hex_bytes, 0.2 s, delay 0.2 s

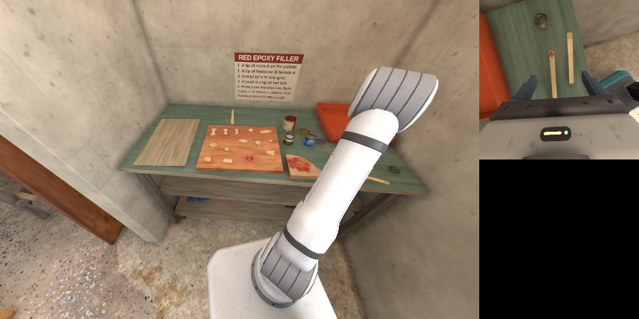R 566 484 517, 42 90 -12, -27 0 -96, 90. Base. Camera 627, 0 73 68, 100 0 0

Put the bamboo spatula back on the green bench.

done
